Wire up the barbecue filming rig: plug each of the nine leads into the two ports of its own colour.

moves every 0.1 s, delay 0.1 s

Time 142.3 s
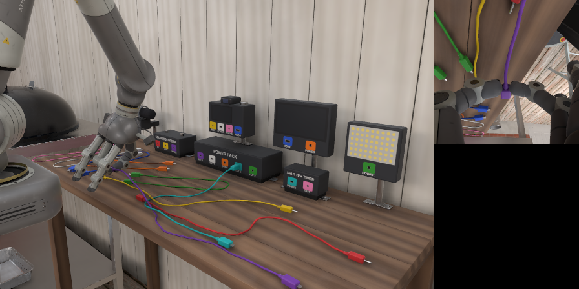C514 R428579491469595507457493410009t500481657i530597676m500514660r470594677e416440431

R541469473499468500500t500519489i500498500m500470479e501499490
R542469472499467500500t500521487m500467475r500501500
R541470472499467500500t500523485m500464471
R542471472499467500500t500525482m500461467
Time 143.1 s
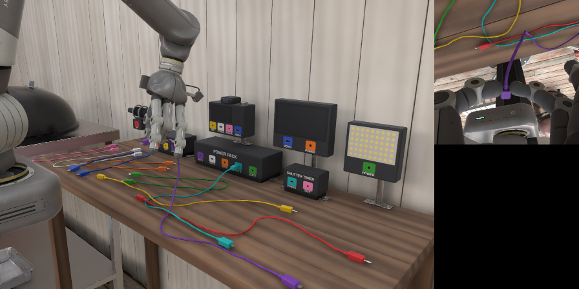C514 R464552466478595479552493415009t500482657i530594676m500514660r470595676e413439425

R542474471499466500500
R542479470499465500500
R540496468499466500500e504501493
R539515467499466499500e509502491
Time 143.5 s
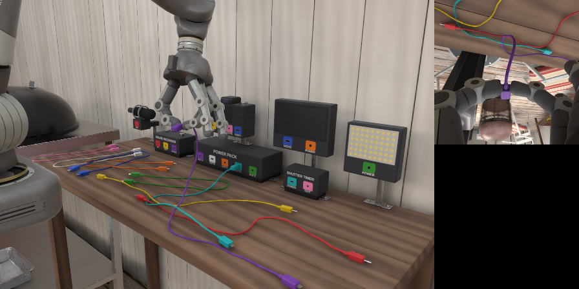C514 R482542453491595470587493452009t500482657i530594676m500514660r470595676e412438423

R537528467499466499500
R534533468499468499500
R532535469500468499500
R533536469500468499500
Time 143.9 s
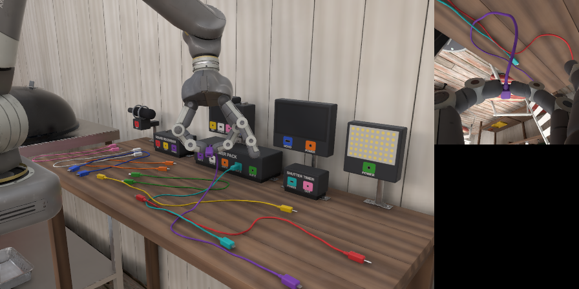C514 R497552440505595468600493494009t500482657i530594676m500514660r470595677e418440419

R533536468500468499500
R533536468501469499500e520509479
R532536469501469499500e522512474
R531537470501469499500
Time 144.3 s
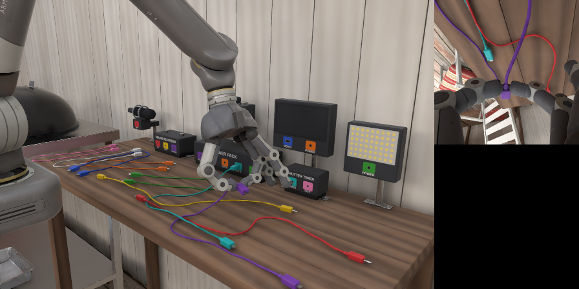C514 R514570424520595476588493547009t500482657i530594676m500514660r470595677e426443412

R528541473501472499500
R524543477500477499500
R514538486500486499500
R504529496
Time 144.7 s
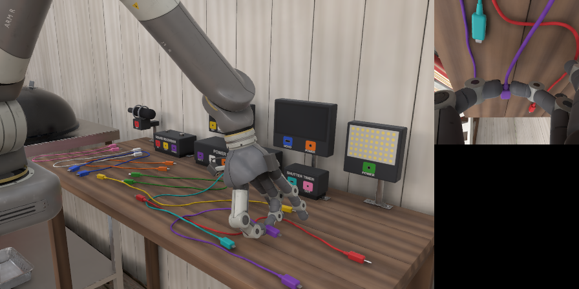C514 R525587413527595485564493577009t500482657i530594676m500514660r470595677e438451400

R500518501
R499510501500500499500
R499509500
R499507501
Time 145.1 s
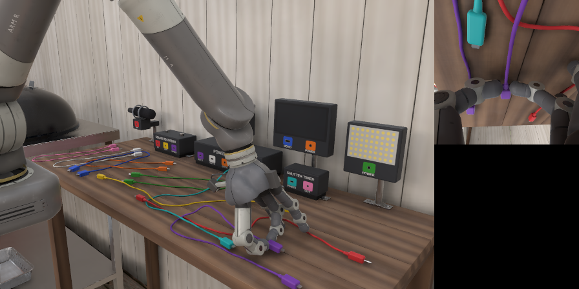C514 R526593412530595488562490578009t500482657i530598674m500514660r470595677e443454398

hold
hold
Rt500519488i500498502m500468477
Rt500507497i500499501m500487494
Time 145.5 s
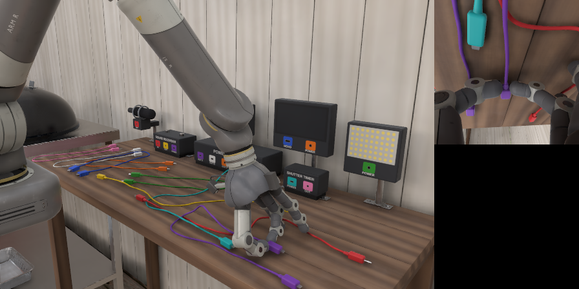C514 R526593412531595489562489578009t500482657i530599674m500514660r470595677e443454398

Rt500499500i500499500m500500501
Rt500498500i500499500m500502500
Rt500497499i500498501m500503499
Rt500496500m500503499
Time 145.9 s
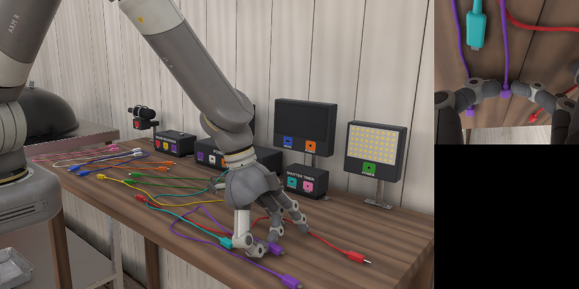C514 R526594412530595489562490578013t500480658i530601672m500517662r470595677e443455398

Rt500495500i500509495m500505499r500515492
Ri500515491r500517491
Rt500499500i500516490m500502499r500517490
Ri500513491r500515489
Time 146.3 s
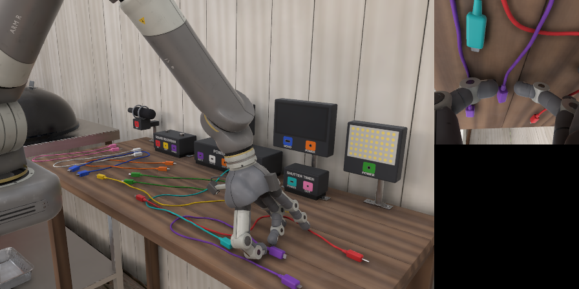C514 R526594412529595488562491578022t500476657i530613666m500521660r470608670e443455398

R500499501i500512491r500513490
R500492500t500501501i500506495r500510492
R500485500r500506495
R501480499499500499500e488492498
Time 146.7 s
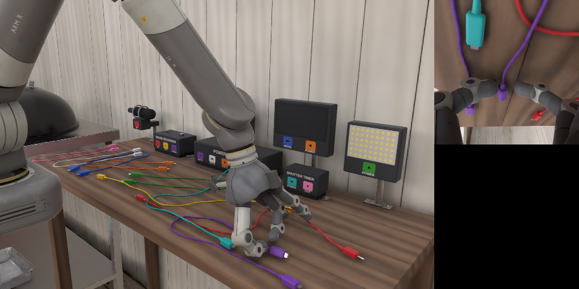C514 R526592412529595486562492578021t500476658i530625657m500521660r470622659e443455399

R503479499499500498500
R502487499498500498500
R501496500498500497500i500503497
hold
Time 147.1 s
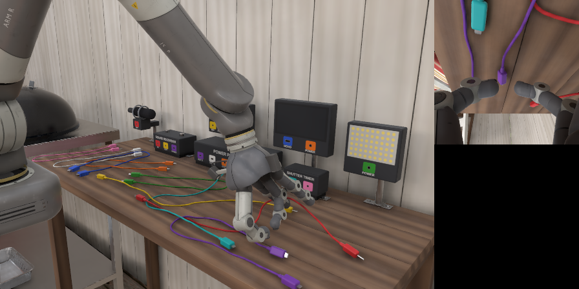C514 R527585412532594484562492578021t500477658i530622659m500521660r470624657e438451400

R500500500
hold
hold
R497501495
R492503490
